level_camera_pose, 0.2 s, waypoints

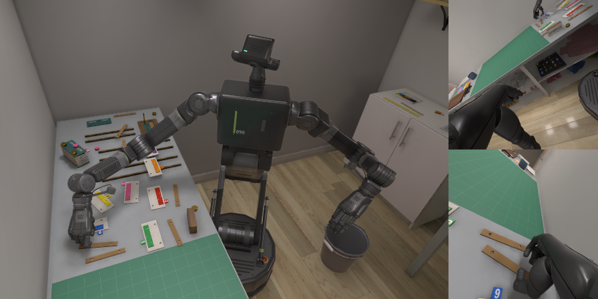R -437 955 655, 0 100 -2, 14 -2 -99, 14, tips 18 27 106, 18 67 108, 6 44 75, -10 40 66, -21 39 60. L 496 846 712, 0 100 0, 84 0 54, 96, tips 15 12 123, 21 -106 124, 4 -106 125, -13 -107 122, -28 -104 102. Base. Camera 1811, 4 61 80, 100 -6 0
R391739414500600498514498401014t500500500i500500500m500500500r500500500l500500500 L624712428500600500584500554096t500500500i500500500m500500500r500500500l500500500 B500500500

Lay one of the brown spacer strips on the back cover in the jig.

R397740416501600498515498401014
